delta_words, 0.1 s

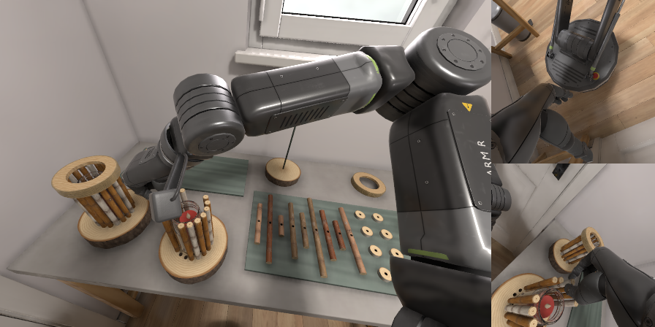R -143 285 212, -1 99 16, -100 -3 8, 0, tips 15 36 124, 16 58 125, 6 45 62, -10 43 56, -22 42 51. L -298 631 -65, -48 88 -4, -88 -48 2, 96, tips 15 12 123, 21 -106 124, 4 -106 125, -13 -107 122, -28 -104 102. Base. Head -24 32. Camera 1270, 5 65 76, 100 -7 0

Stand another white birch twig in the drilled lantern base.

R down 4 close 1t501510497i501490497m500500500r500500500l500500500 B500500500
